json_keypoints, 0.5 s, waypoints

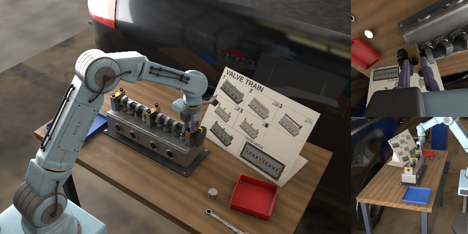R 574 -176 195, 0 0 -100, 21 98 0, 21. Base. Camera -224 -666 1030, 63 44 -64, 57 -82 0
{"arm": {"points": [573.2, -176.3, 315.0, 569.4, -196.5, 195.0, 577.8, -156.3, 195.0]}, "base": [0.0, 0.0, 0.000]}

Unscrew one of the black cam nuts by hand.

{"arm": {"points": [572.6, -172.1, 315.2, 564.2, -190.9, 195.2, 581.1, -153.5, 195.2]}, "base": [0.0, 0.2, 0.000]}
